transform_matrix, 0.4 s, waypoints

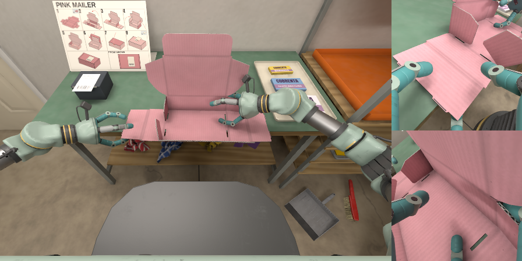R 576 -92 53, 37 80 -47, 34 -59 -74, 82, tips 0 -49 147, 42 25 146, -42 24 147. L 493 254 37, 48 -79 -38, -45 -59 67, 71, tips 0 44 147, 38 -22 147, -38 -22 147. Base. Head 0 52. Camera 98 1 525, 61 0 -79, 0 -100 0
right matrix: 0.866 0.337 0.369 0.576 -0.113 -0.586 0.802 -0.092 0.487 -0.737 -0.470 0.053; gripper: 0.082; thumb: 0.000 -0.049 0.147; index: 0.042 0.025 0.146; middle: -0.042 0.024 0.147
left matrix: 0.757 -0.448 0.476 0.493 0.152 -0.588 -0.795 0.254 0.636 0.674 -0.377 0.037; gripper: 0.071; thumb: 0.000 0.044 0.147; index: 0.038 -0.022 0.147; middle: -0.038 -0.022 0.147
base: 0.000 0.000 0.000
head: 0.000 0.908

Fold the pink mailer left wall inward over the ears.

right matrix: 0.866 0.336 0.371 0.572 -0.119 -0.582 0.804 -0.090 0.486 -0.740 -0.464 0.040; gripper: 0.103; index: 0.040 0.022 0.147; middle: -0.071 0.047 0.141
left matrix: 0.879 -0.113 0.463 0.513 0.338 -0.538 -0.772 0.251 0.336 0.835 -0.435 0.087; gripper: 0.081; thumb: 0.000 0.048 0.147; index: 0.042 -0.024 0.147; middle: -0.043 -0.024 0.147
